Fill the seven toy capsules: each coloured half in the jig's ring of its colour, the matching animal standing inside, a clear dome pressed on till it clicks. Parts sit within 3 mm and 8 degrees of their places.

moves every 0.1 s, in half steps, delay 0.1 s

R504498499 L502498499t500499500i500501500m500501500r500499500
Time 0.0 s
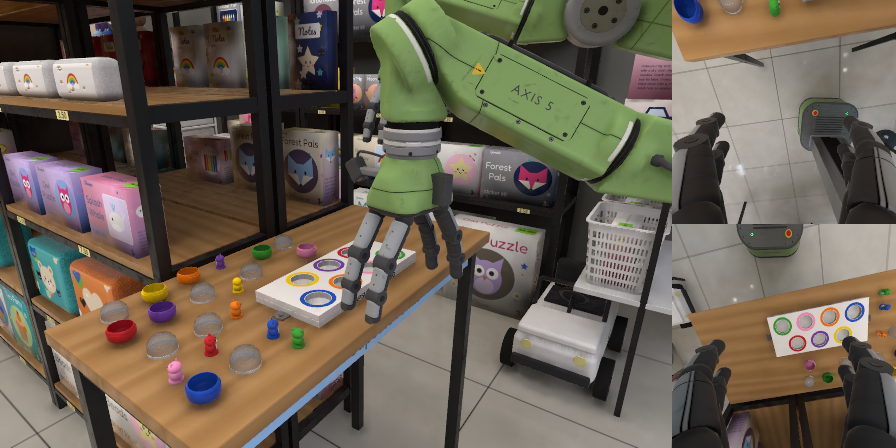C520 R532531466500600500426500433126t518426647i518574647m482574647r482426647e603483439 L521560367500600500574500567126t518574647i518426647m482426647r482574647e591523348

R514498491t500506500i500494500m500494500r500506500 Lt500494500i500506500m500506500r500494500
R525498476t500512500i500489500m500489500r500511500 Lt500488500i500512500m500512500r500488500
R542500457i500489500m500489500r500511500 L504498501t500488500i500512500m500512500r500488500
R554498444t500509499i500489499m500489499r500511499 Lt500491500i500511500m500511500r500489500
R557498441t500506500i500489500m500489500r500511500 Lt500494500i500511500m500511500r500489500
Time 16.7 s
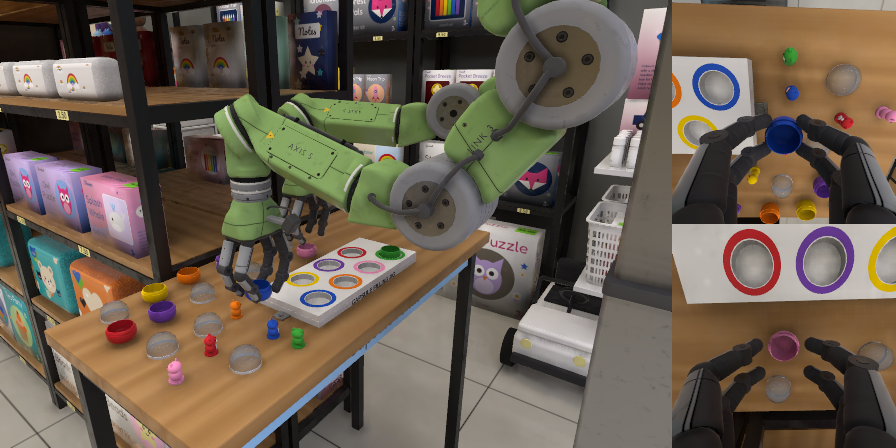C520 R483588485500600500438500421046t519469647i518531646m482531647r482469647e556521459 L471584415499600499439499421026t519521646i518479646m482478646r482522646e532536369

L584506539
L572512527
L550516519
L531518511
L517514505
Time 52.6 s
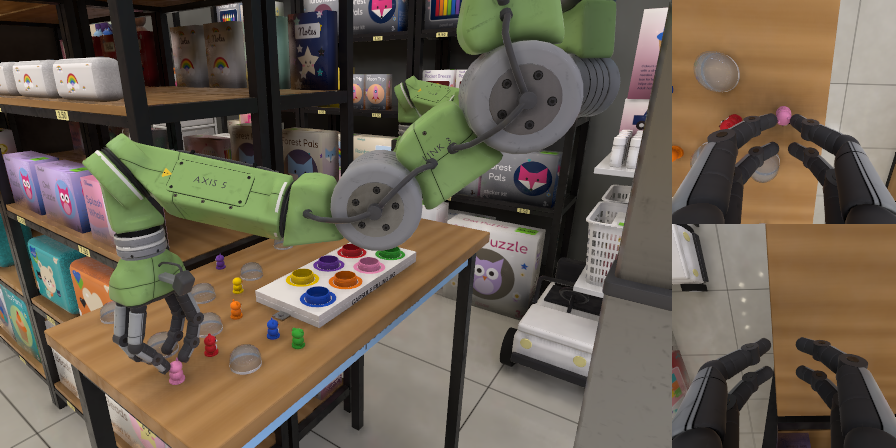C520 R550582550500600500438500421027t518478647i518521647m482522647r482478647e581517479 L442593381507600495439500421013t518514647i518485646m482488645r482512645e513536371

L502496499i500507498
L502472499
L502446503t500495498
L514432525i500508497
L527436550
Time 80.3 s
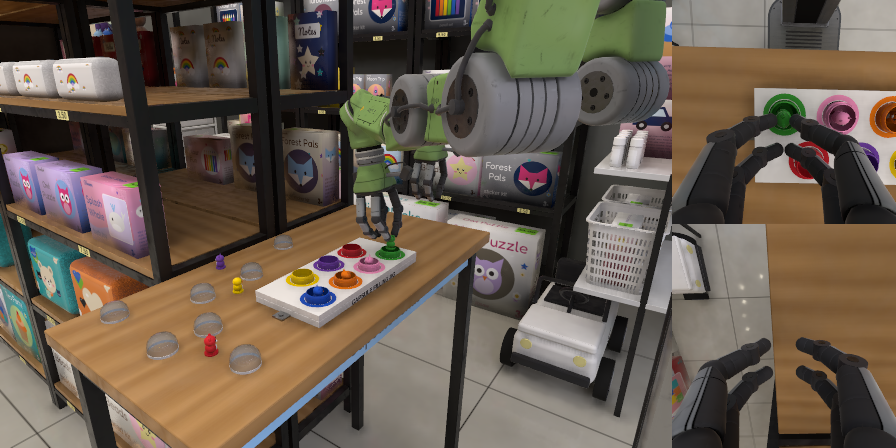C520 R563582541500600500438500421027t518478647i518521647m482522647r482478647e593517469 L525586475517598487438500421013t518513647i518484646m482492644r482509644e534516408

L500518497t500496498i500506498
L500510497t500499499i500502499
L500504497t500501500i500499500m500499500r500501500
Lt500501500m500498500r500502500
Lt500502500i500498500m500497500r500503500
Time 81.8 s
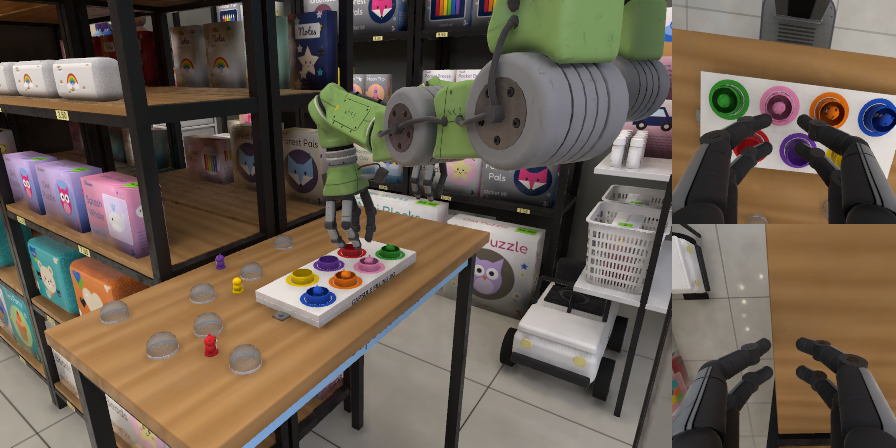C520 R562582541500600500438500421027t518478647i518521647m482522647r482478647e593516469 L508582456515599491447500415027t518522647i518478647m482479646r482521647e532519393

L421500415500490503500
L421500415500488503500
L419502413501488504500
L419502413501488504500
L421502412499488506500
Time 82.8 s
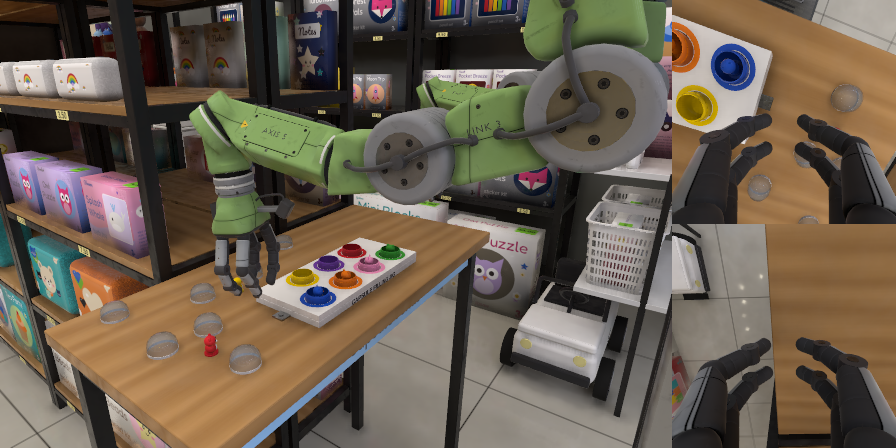C520 R563582541500600500438500421027t518478647i518521647m482522647r482478647e593516470 L465583412510599497466500406027t518522647i518479647m482479646r482521647e524524373

L431510425499488506500
L443518438501490504500
L461522457501492504500
L479520476501494504500
L491516489500496503500
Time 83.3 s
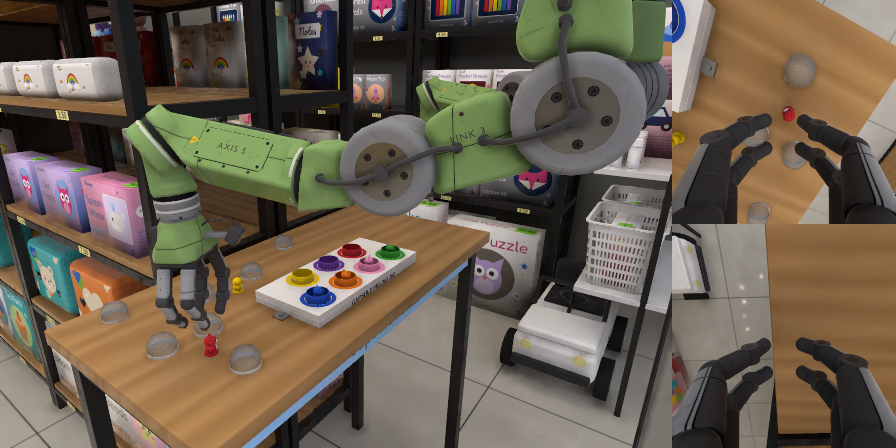C520 R562582540500600500438500421027t518478647i518521647m482522647r482478647e593516470 L450587396508600499475501403027t518522647i518479647m482479646r482521647e517526369

L496508495
hold
L500500497
hold
L502500499
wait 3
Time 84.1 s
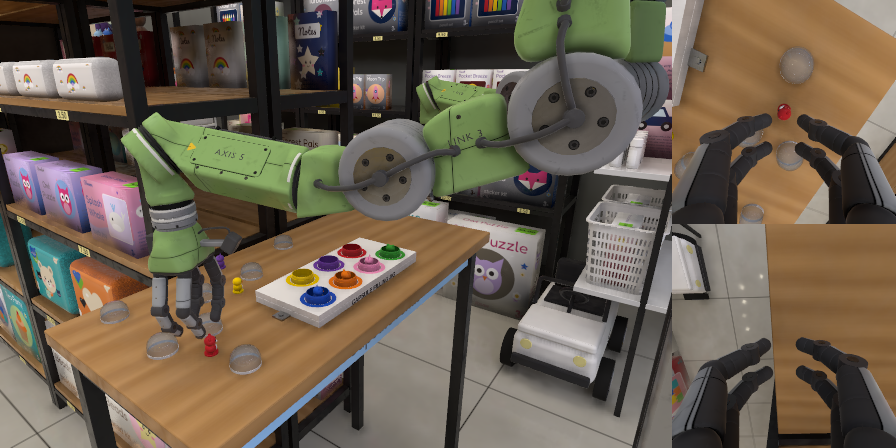C520 R562582541500600500438500421027t518478647i518521647m482522647r482478647e593516470 L449589395507600498476500403027t518522647i518479647m482479646r482521647e517527369

L502514499
L502530499t500497500i500503500m500502500r500497500
L502528499t500494500i500505500m500505500r500495500
L502514499r500495500
Lt500494500i500505500m500505500r500495500
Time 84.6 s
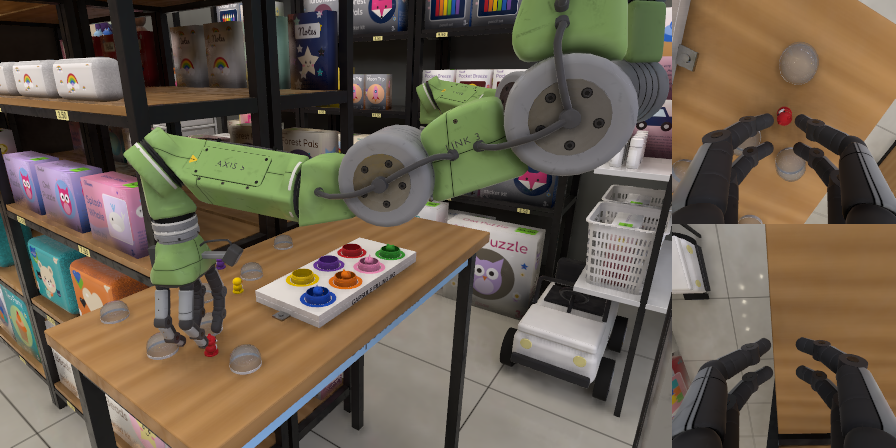C520 R562582541500600500438500421027t518478647i518521647m482522647r482478647e593516470 L449593395507600498476500403020t518518647i518481647m482481647r482518647e517529369

L502500499t500495500i500505500m500505500r500495500
Lt500498500i500502500m500502500r500498500
Lt500496498i500505498m500504498r500495498
Li500507497m500505498r500495498
Lt500494498i500509497m500506498r500494498
hold
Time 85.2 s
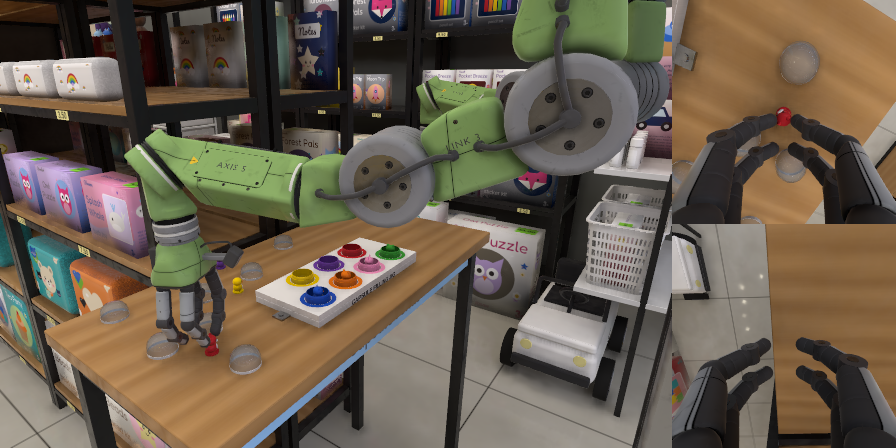C520 R563582541500600500438500421027t518478647i518521647m482522647r482478647e593516470 L449594395507600498476500403014t518514647i518484647m482488645r482512645e517529369

L502494499t500494498
L502472499500502500500
L504446502500504500500
L519432524500506500500
L535434548500510500500
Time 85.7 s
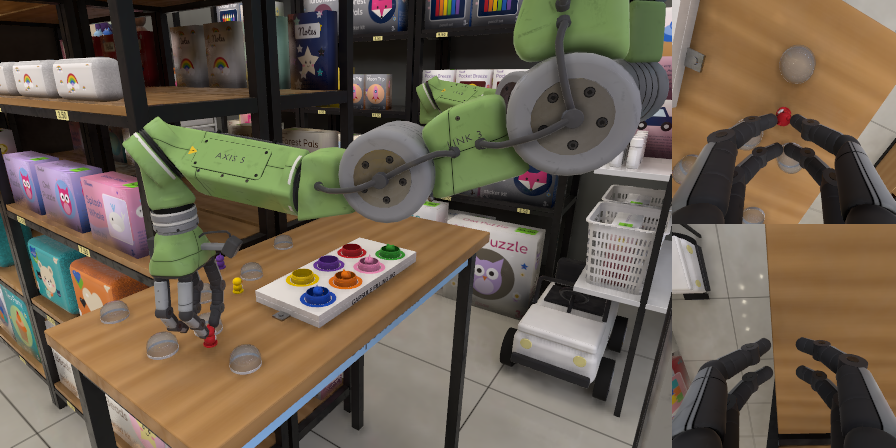C520 R562582541500600500438500421027t518478647i518521647m482522647r482478647e593516470 L449588395507600498475500403013t518514647i518485647m482492644r482508645e517527369

L550456570500512500500
L560482583500512500500
L563496590502512499500
L563500590502512499500
L563500590502512499500
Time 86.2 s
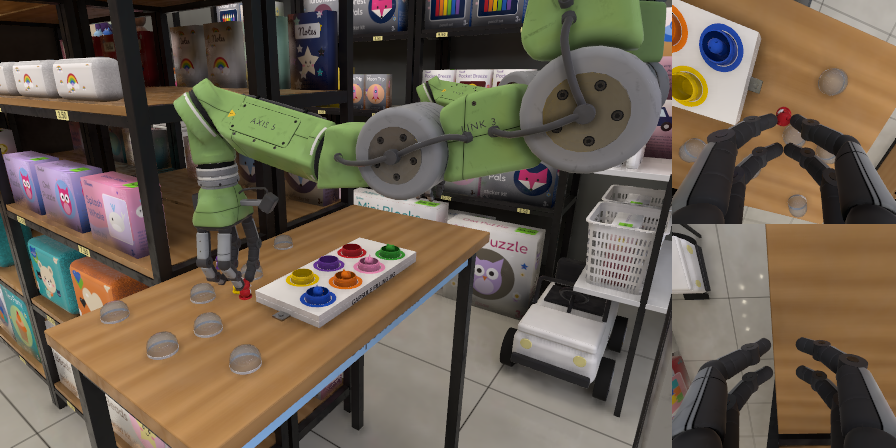C520 R563582541500600500438500421027t518478647i518521647m482522647r482478647e593516470 L462579414506600497465500406013t518514647i518485647m482492644r482508645e523523374

L563500590502512499500
L563498590502510499500
L565498589502510499500
L565498589502512499500
L562500589502512499500
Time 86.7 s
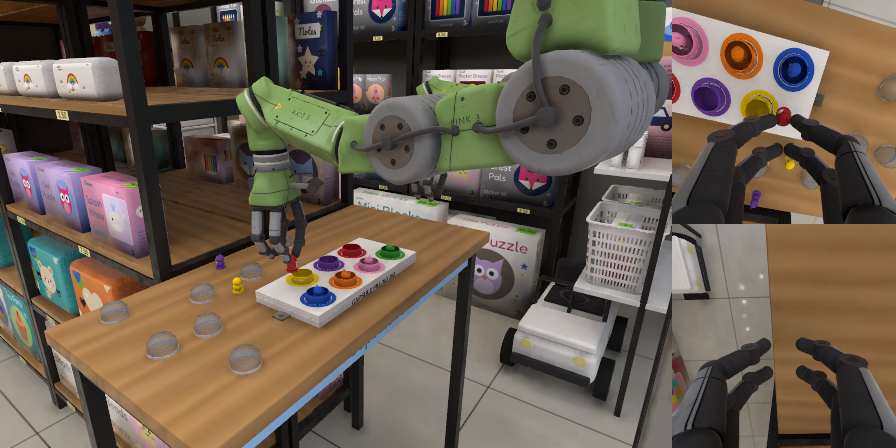C520 R563582541500600500438500421027t518478647i518521647m482522647r482478647e593516470 L480579441506600497455500411013t518514647i518485647m482492644r482508645e526520385

L562500589502512499500
L562498589502512499500
L562498589502512499500
L561498584502510499500
L555502576503510500500
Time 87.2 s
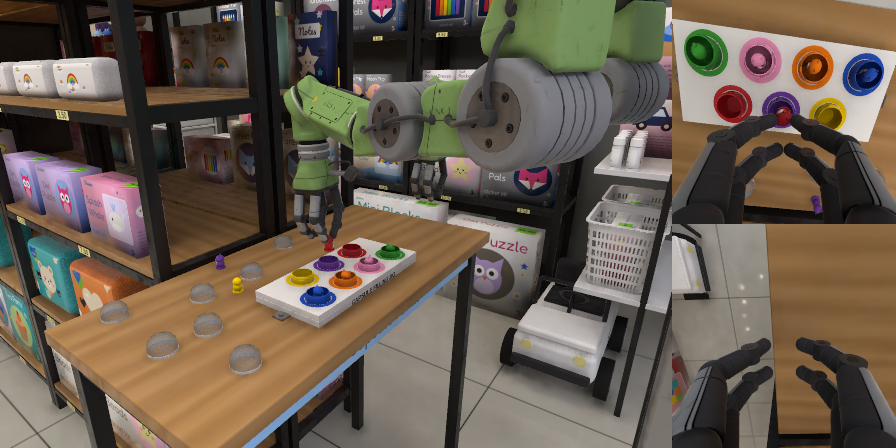C520 R563582541500600500438500421027t518478647i518521647m482522647r482478647e593516469 L495579462506600496446500416013t518514647i518485647m482492644r482508645e527517397

L545508564503512500500
L532514544503510500500
L517518522502506499500
L508514507
L502508499
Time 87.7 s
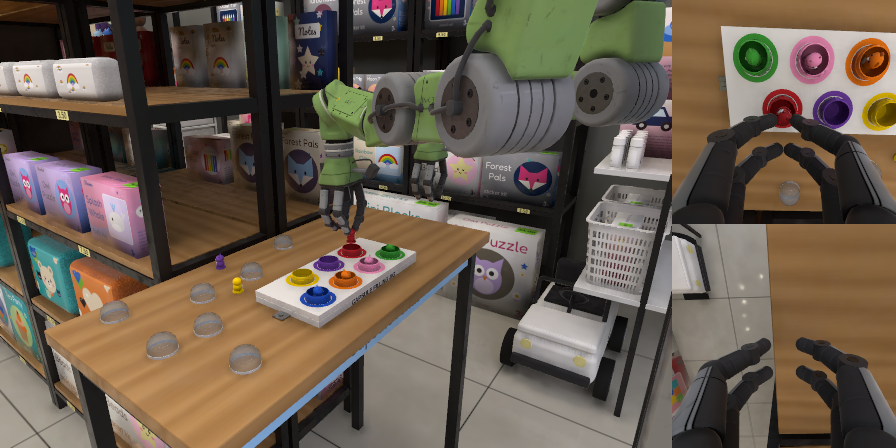C520 R563582541500600500438500421027t518478647i518521647m482522647r482478647e593516469 L505582478506600495439500421013t518514647i518485647m482492644r482508645e529515408

L500504497501500502500
hold
hold
hold
hold
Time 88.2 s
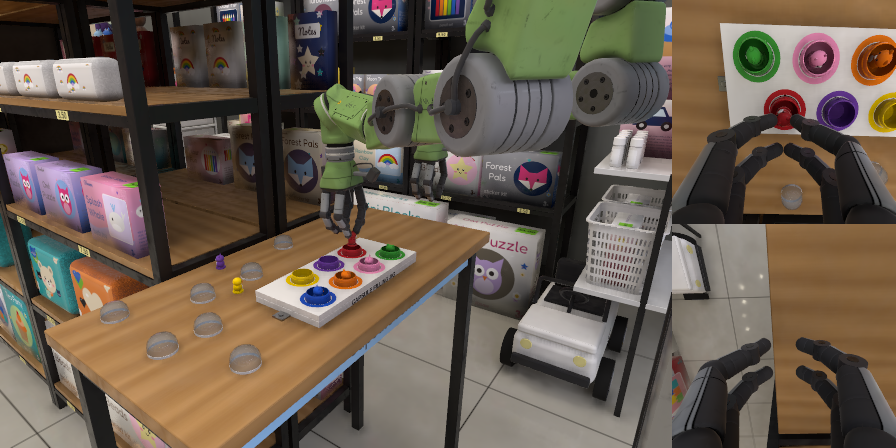C520 R563582541500600500438500421027t518478647i518521647m482522647r482478647e593516469 L505584478505600496439500421013t518514647i518485647m482492644r482508645e529516408

hold
hold
L499498496
hold
L499498496
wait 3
L502498496
L507498492 B503500500
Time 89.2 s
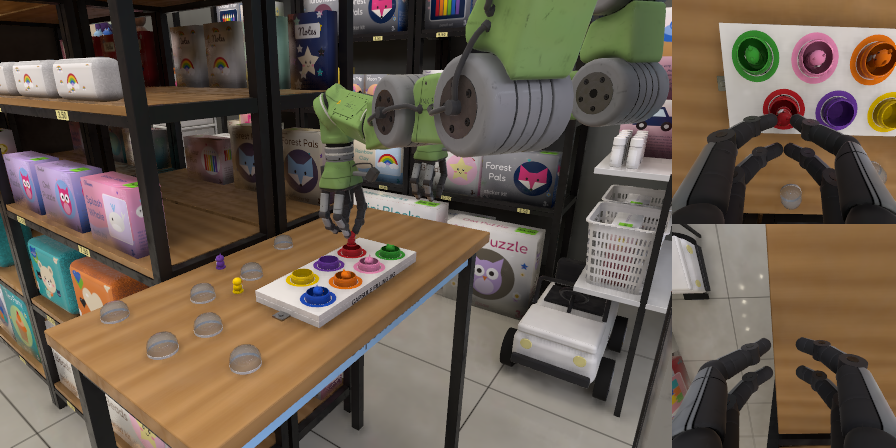C520 R563582541500600500438500421027t518478647i518521647m482522647r482478647e593516469 L505583478505600496439500421013t518514647i518485647m482492644r482508645e529516408

L511498489 B506500500
L513500487 B509500500
L515500486 B511500500
L519500482 B513500500
L522498480 B514500500
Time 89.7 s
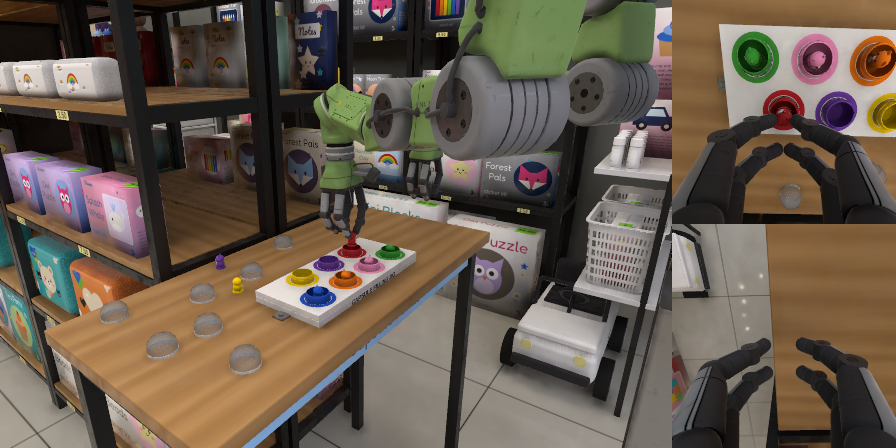C520 R559582543500600500438500421027t518478647i518521647m482522647r482478647e591516472 L505583478505600496439500421013t518514647i518485647m482492644r482508645e528517407

L524498479 B515500500
L524498479 B515500500
L522500480 B514500500
L521500481 B513500500
L518498484 B511500500
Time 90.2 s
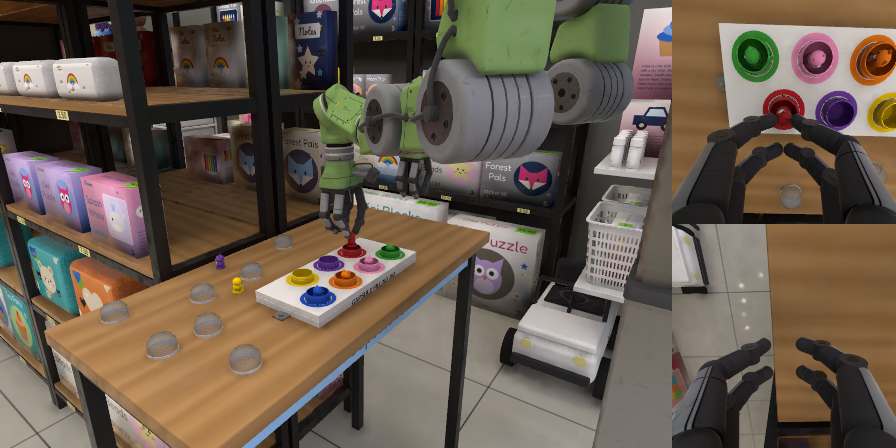C520 R553582548500600500438500421027t518478647i518521647m482522647r482478647e584516477 L505583478505600496439500421013t518514647i518485647m482492644r482508645e525519406

L515498486 B509500500
L510498490 B506500500
hold
hold
hold
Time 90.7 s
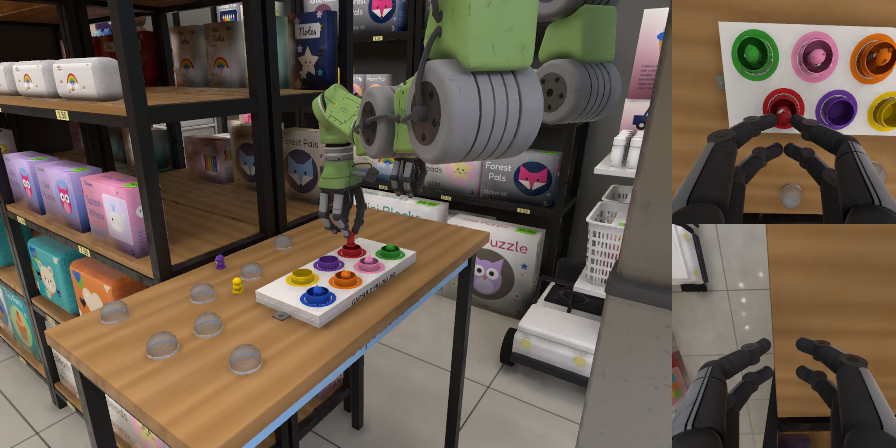C520 R551582550500600500438500421027t518478647i518521647m482522647r482478647e582516479 L505583478505600496439500421013t518514647i518485647m482492644r482508645e524519406

L502512496
L502526496
L500528497
L500520500t500496499i500506498
L500510497t500499500i500502500
